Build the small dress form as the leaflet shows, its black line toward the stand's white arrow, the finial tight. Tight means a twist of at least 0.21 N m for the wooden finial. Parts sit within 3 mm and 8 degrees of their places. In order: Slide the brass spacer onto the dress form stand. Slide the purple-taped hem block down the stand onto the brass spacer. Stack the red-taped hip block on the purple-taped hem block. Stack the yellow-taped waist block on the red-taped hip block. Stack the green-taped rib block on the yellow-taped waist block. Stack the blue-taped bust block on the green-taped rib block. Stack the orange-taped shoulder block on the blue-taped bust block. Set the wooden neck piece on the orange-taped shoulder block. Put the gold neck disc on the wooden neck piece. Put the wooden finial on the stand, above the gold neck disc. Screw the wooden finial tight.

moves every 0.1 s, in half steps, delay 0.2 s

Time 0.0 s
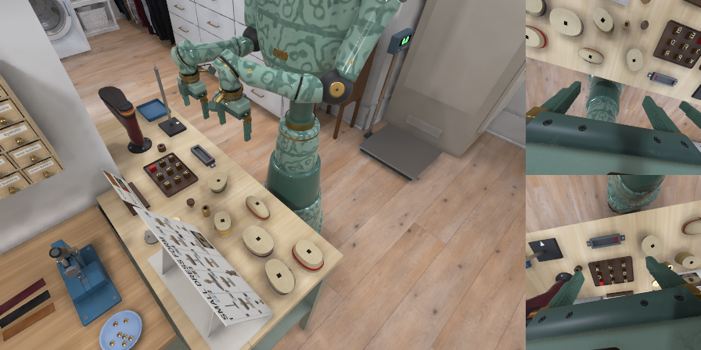C547 R436665484500600501570500429110e491615530 L475651438500600500430500571110e547605426

hold
R496496502501492498500 L511494493
R489492504504478495500 L527486483499500502500
R482486506508464493500 L546476471498498503500
R478482508509454495500 L561468462498498503500
R474480507512448494500 L568466457496498502500
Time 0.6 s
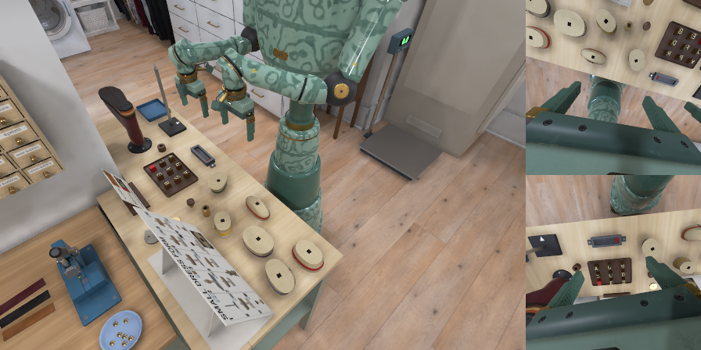C547 R434664485503600503577500437110e489615529 L479649436499600500430499571110e549605425

R471480508512444494500 L566468455496498502500
R467478507514444496500 L556472462496498502500
R465478508515444497500 L542478472496498502500
R464476507514444498500 L525486484
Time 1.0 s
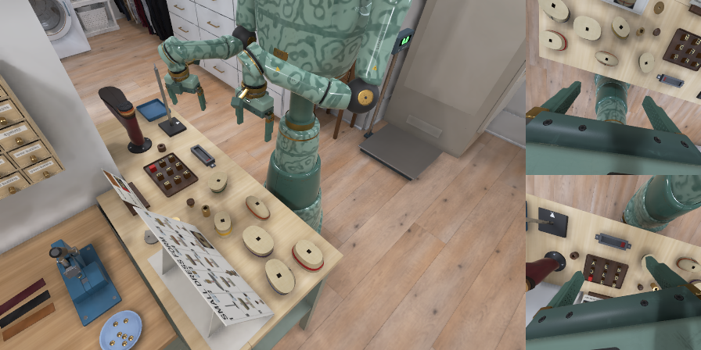C547 R427659487504599514597500476110e479614527 L494642426496600497428499570110e565606416

R461474507516444500500 L512494494
R463472509516446502500
R460470509518446504500e458490515
R461470510516446505500
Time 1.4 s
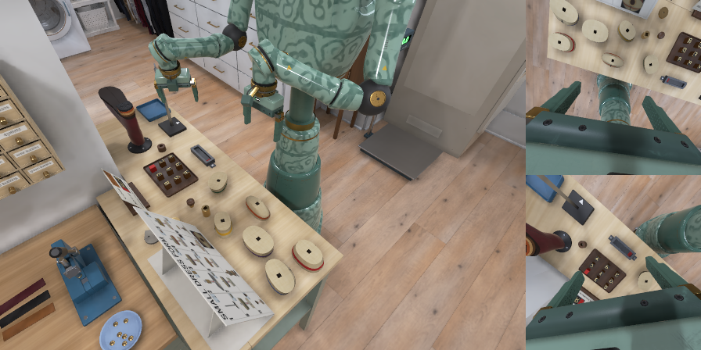C547 R419654488496597525599500517110e470612526 L497640424495600496428500569110e568605414

R463470511515446507500
R466470511514446508500
R468472511514448508500
R478478508511456509500 L500500500
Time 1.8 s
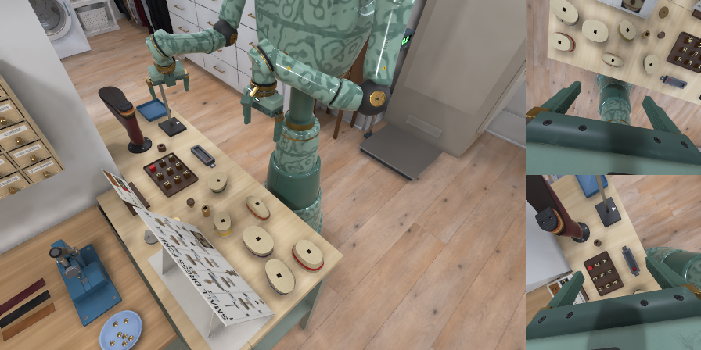C547 R412648490482593531587500550110e464610530 L497640424496600496428500569110e568605414

R486488504507468508500
R493494502505480504500
R497498500502492501500
R500498500
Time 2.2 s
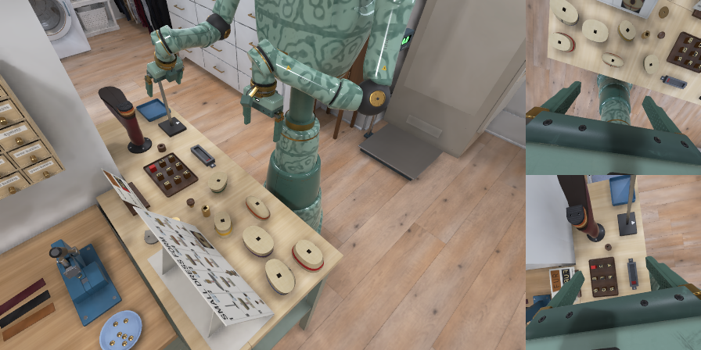C547 R407645491467589531567499574110e456607539 L497640424496600496428500570110e568605414

hold
hold
B500502504
B501508514
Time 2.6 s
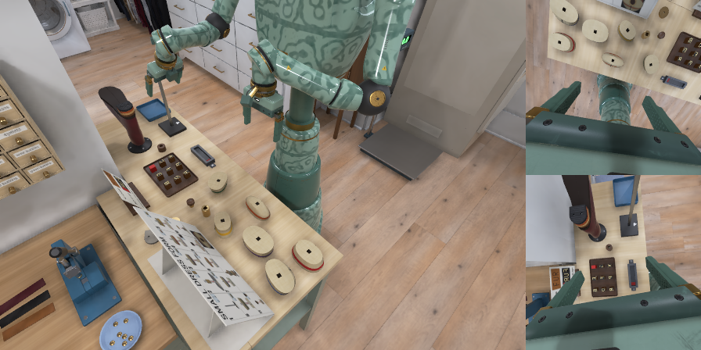C547 R407644491467589530567499574110e456607539 L497640424496600496428500570110e568605414

B501515528
B501522543
B501529555
B502534564
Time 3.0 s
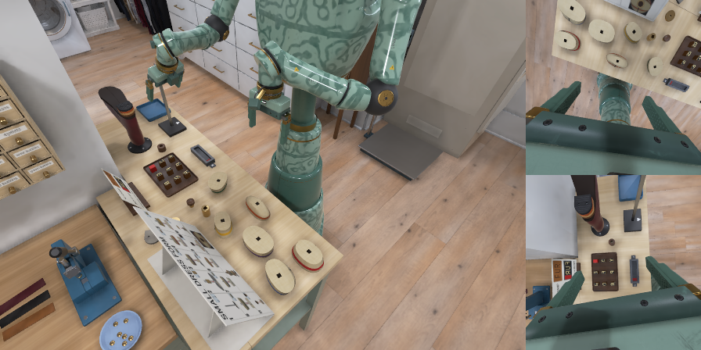C547 R411645478465590528561499579110e457607529 L506640417496600495423500564110e578605413

B501537570
B501539575
B501540575
B501539573
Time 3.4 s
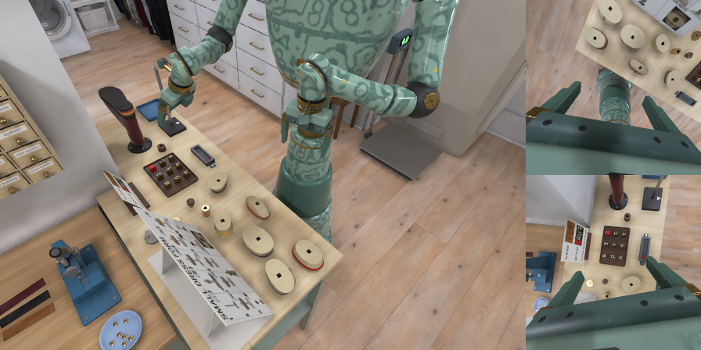C547 R429645442460589520544499590110e463607501 L534640401497600495412500547110e606605412

B501537568
B501532560
B501526550
B501519537
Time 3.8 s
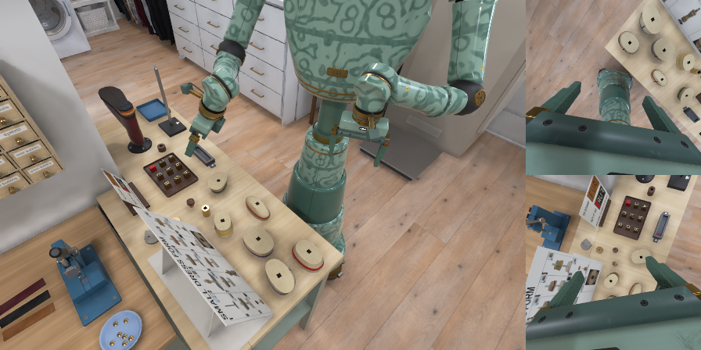C547 R455644410457589512525499597110e476607475 L566640391498600494404500528110e633605417

B501512524
hold
hold
hold
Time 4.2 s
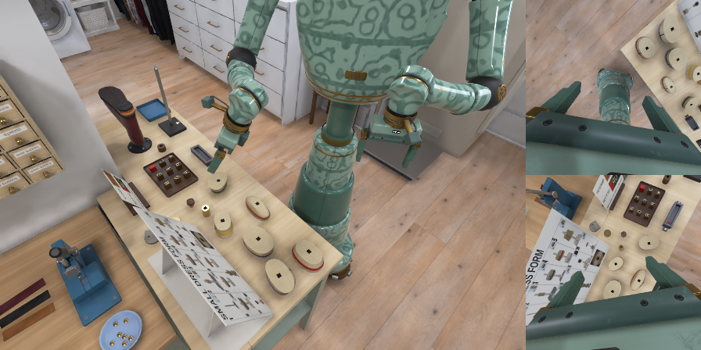C547 R466644400456589509518499598110e481607466 L578640390498600494402500521110e643605420

hold
hold
hold
hold
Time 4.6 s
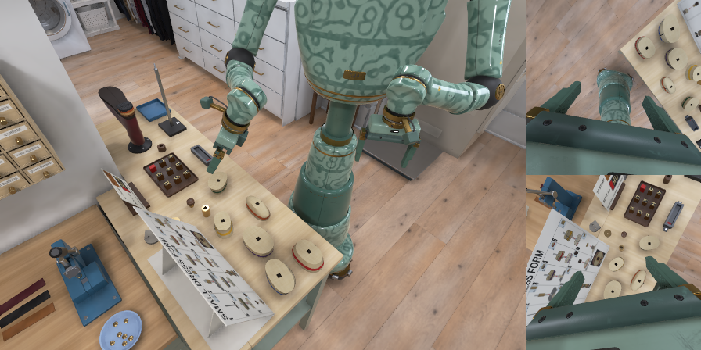C547 R465644400456589508518499598110e481607466 L577640390499600494402500521110e642605420

hold
hold
R500502500 L500502500
R502510501e507514501 L502510501e510500485
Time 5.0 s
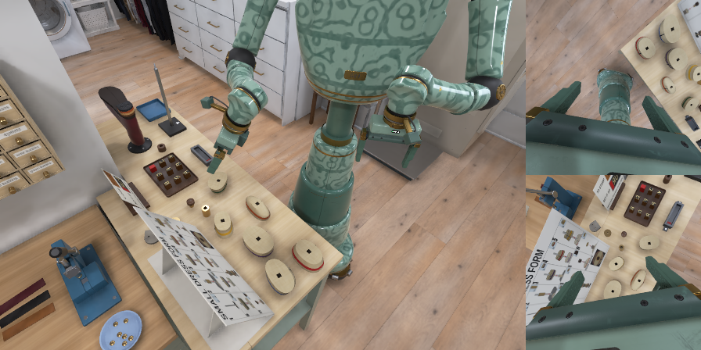C547 R465644400456589508518499598110e481607466 L577640390499600494402500521110e642605420

R500520500e514528501 L502520501e517504472
R500530500e517542501 L501530498e516512470
R500540500e514546501 L498540499e513520474
R502550501e512548502 L500550500e512526479
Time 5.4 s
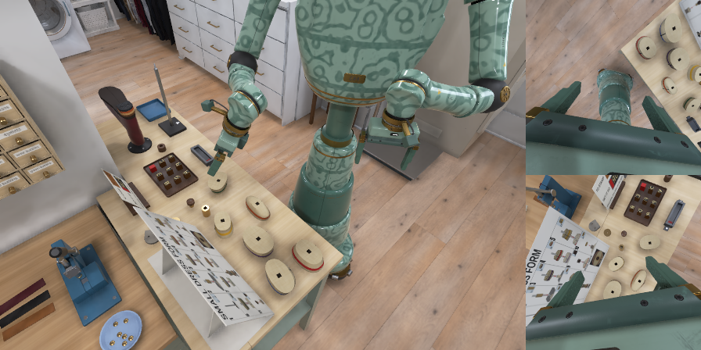C547 R465649400456590508518499598110e483612466 L577644390499600494402500521110e645606416

R502552501e509546502 L500550500e511528483
R502548501e507546501 L502548501e508530486
R500542500e507544501 L500542500e507530488
R500538500e508544499 L500538500e506530487
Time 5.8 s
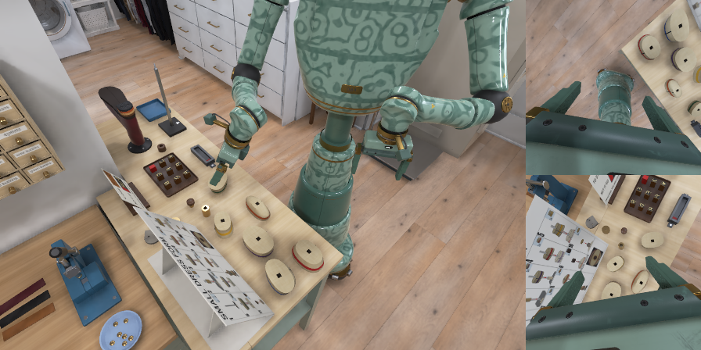C547 R465659400456589509518499598110e485622467 L577655390499600494402500521110e647612412

R500538500e508544499 L500538500e506532487
R500542500e508546499 L500542500e504534488
R500542500e508546499 L500542500e504534488
R500542500e508546499 L500542500e504532488
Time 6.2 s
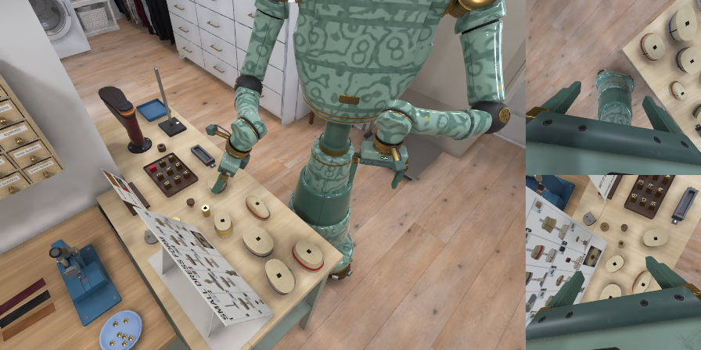C547 R465667400456589509518499598110e486629467 L577663390499600494402500521110e648617410

R500538500e510546500 L502540501e504532488
R499540502e510546500 L502540501e504534488
R500542503e508546499 L500540500e504534488
R502544501e508546499 L499542502e503534487
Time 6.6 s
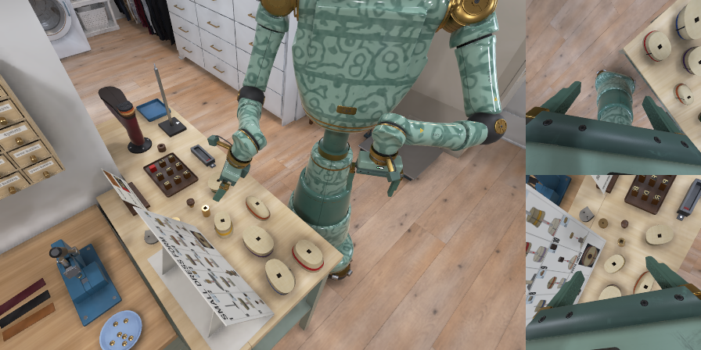C547 R465676400456590508518499598110e488639466 L577672390499600494402500521110e649625407

R500542500e511546499 L499542502e503534487
R500542500e511546499 L500542500e503534487
R500540500e511546499 L500542500e504532488
R502540501e511546499 L500540500e503532487
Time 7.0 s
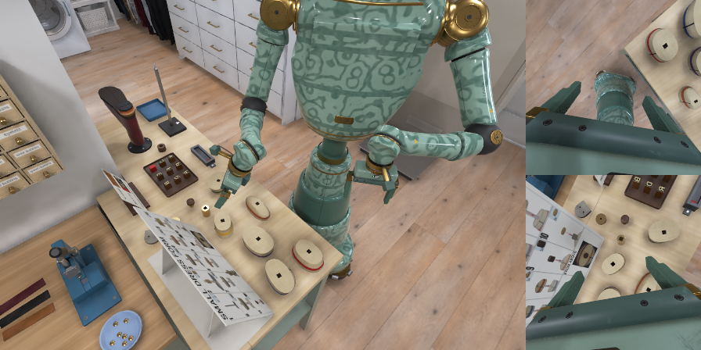C547 R465685400456589509518499598110e490649466 L577681390499600494402500521110e649632405

R500540500e514546498 L500540500e504532485
R500540500e515546497 L500538500e504530482
R500534500e519548495 L500534500e503526480
R500524500e523544493 L500526500e503520477
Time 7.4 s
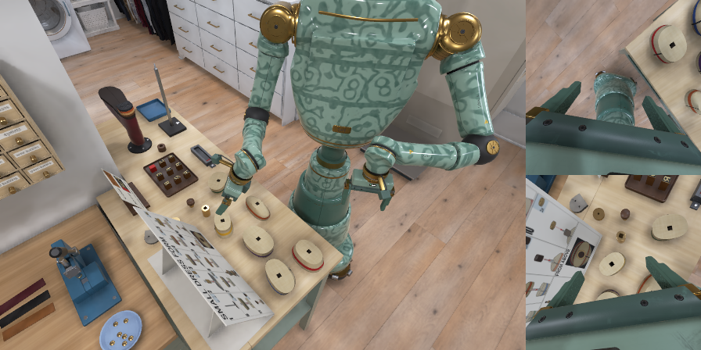C547 R465694400456590509518499598110e493659466 L577690390499600494402500521110e650639402

R500514500e522528495 L502514501e502508481
Re514510498 Le502496488
hold
hold
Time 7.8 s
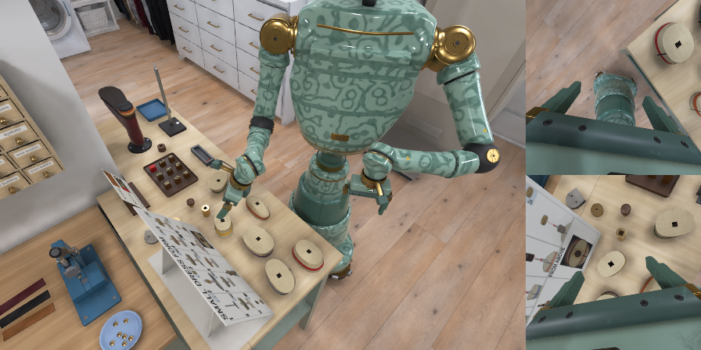C547 R465699400456590508518499598110e498668465 L577694390499600494402500521110e650642397

L499502502
hold
R498502503500498500493
R492506507500490503500
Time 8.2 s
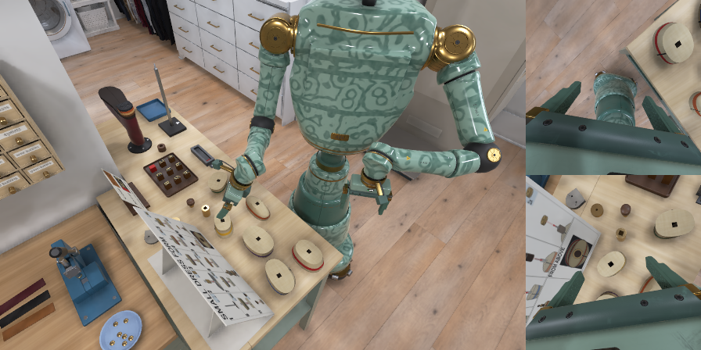C547 R465699400456589509518499598110e498667465 L577694390499600494402500521110e650642397

R487510510499482507487
R480514512500476510500
R478518515500470510487
R475520516500468510500
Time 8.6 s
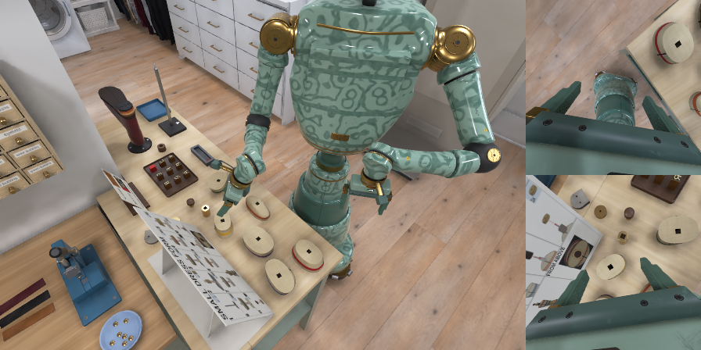C547 R462701402451587503506500600092e491667471 L577694390499600494402500521110e650642397

R473520517500468510487
R473518517498468512500
R473518517498468512487
R473518517497468510500
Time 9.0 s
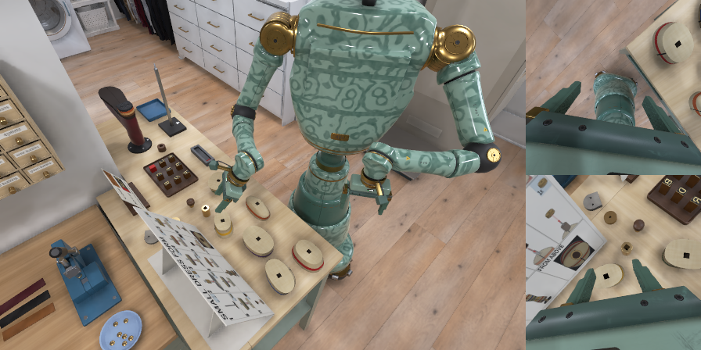C547 R457705405445583491483500598066e476662482 L577694390499600494402500521110e650642397

R473518517495466509493
R475518518495466509500
R475518518495468509500
R475518518495468509500
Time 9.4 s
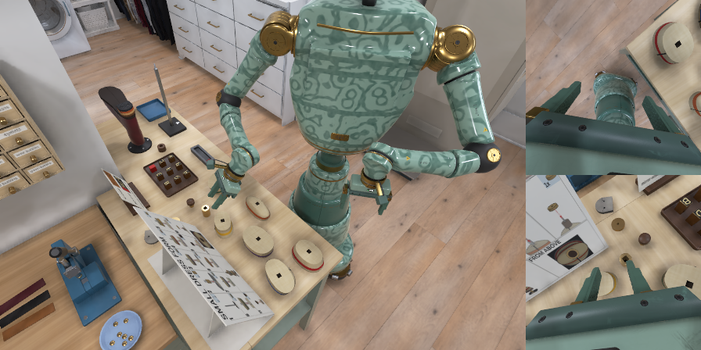C547 R451708409443578475459500591046e463653491 L577694390499600494402500521110e650642397

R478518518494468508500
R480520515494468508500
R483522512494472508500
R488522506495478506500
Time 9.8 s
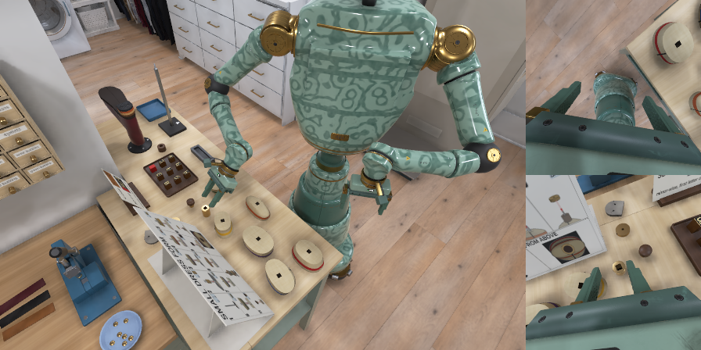C547 R446712412446573459439500579046e454643497 L577694390499600494402500521110e650642397

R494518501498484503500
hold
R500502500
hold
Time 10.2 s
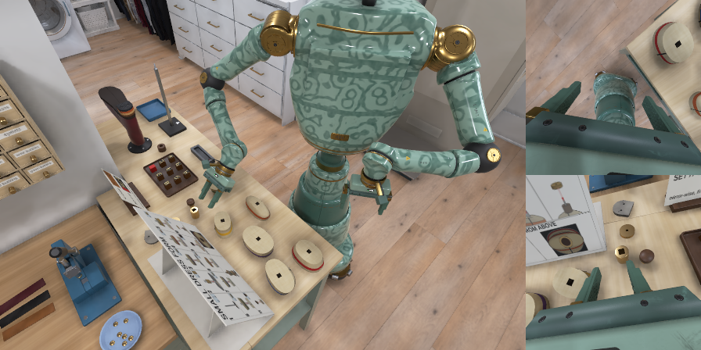C547 R444716413449571451430499571046e452640498 L577694390499600494402500521110e650642397

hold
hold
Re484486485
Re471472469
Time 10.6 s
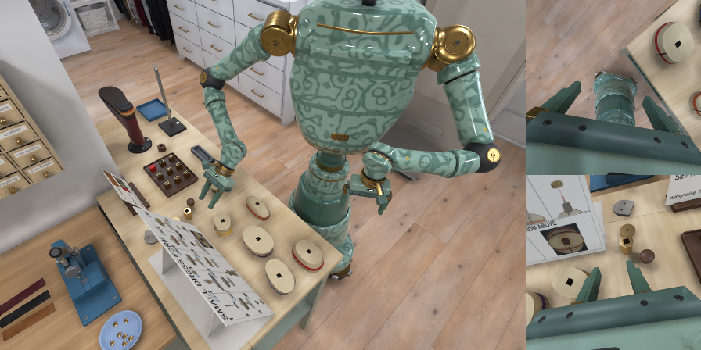C547 R444716413449571451430499571046e452640498 L577694390499600494402500521110e650642397

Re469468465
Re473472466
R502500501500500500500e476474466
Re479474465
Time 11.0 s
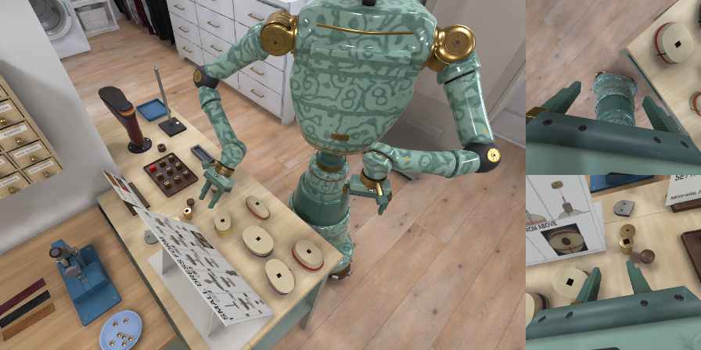C547 R444716413449570451430499571046e446634492 L577694390499600494402500521110e650642397

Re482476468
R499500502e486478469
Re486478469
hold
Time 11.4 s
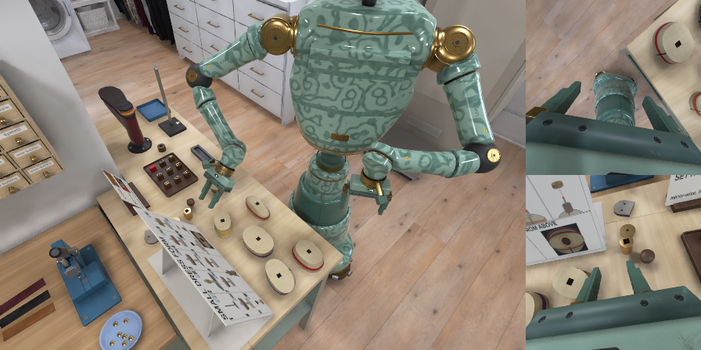C547 R444716413449570450430500571046e442629485 L577694390499600494402500521110e650642397

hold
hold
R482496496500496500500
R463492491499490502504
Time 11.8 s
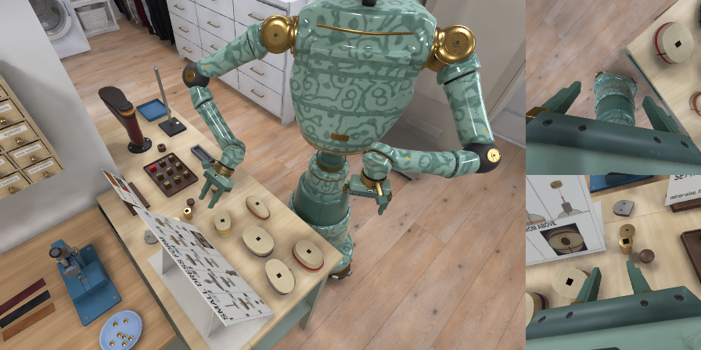C547 R444716413449570450430500571046e441628482 L577694390499600494402500521110e650642397

R447490486499484502500
R443490485497480500500
R450492489498476499500
R463498496501476498500
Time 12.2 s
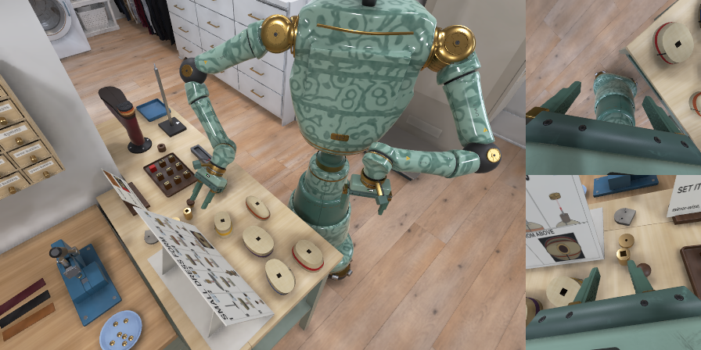C547 R434714410454569445423500564050e439622484 L577694390499600494402500521110e650642397

R474504500501480498500
R484508500501484498503
R492506501
hold
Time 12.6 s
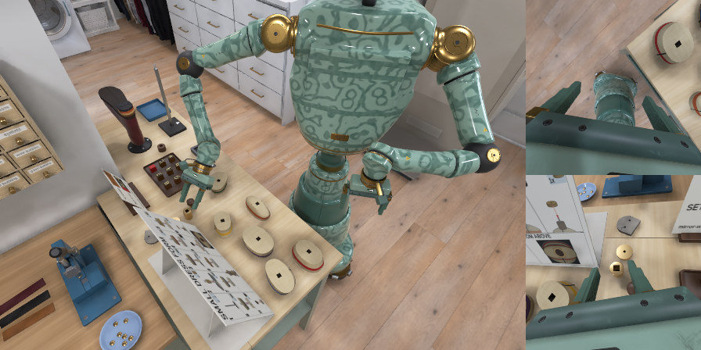C547 R428715410464570439414500551053e437619485 L577694390499600494402500521110e650642397

hold
hold
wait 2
R494522488
R489542478e514536473
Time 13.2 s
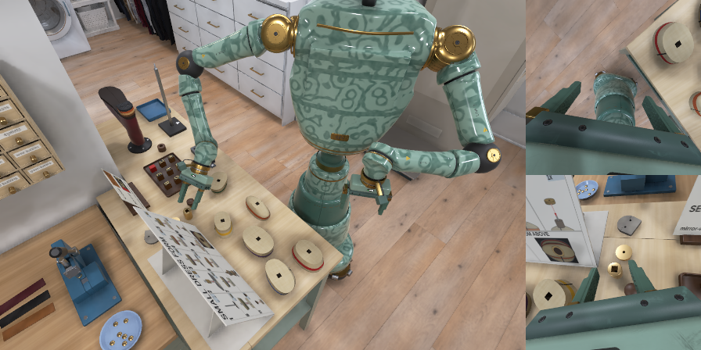C547 R428715410464571439414500550053e437619485 L577694390499600494402500521110e650642397

R491552483e516540470
R495548493e518538481
R500538500e516532490
R502524501
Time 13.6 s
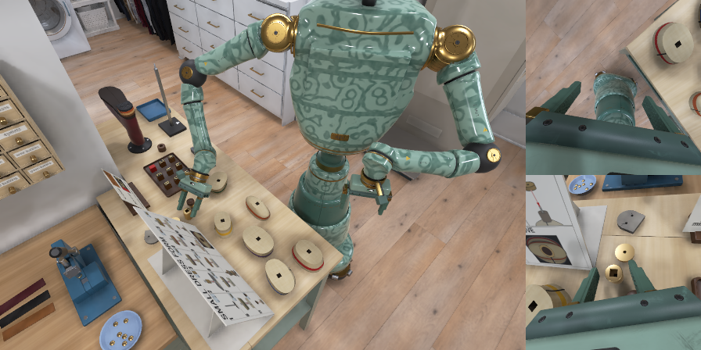C547 R426725406464571439414500550053e440627480 L577694390499600494402500521110e650642397

R502512501
hold
hold
R500498500500500500460
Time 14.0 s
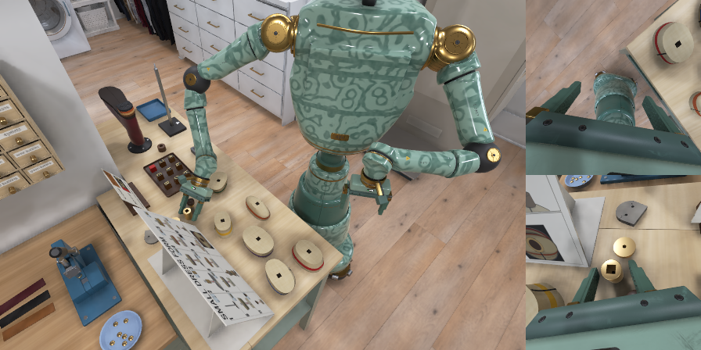C547 R426729406464571439414500551053e442629479 L577694390499600494402500521110e650642397

R500498500500500500460
R500500500500500500465
hold
R499496502
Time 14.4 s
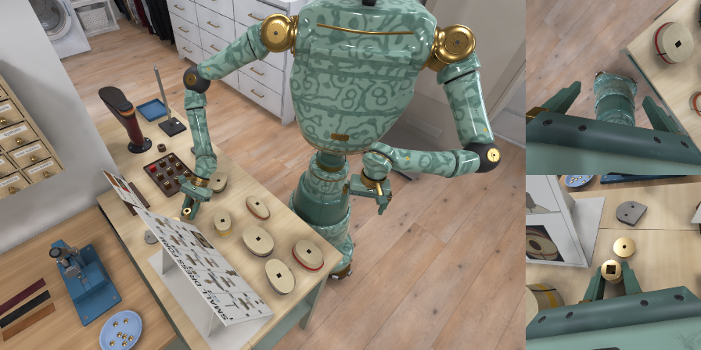C547 R426729406464571439414500550029e442629479 L577694390499600494402500521110e650642397

R499478502
R498456506499504502500
R493436528499514502500
R486426553499528502500
R479430578500534500500
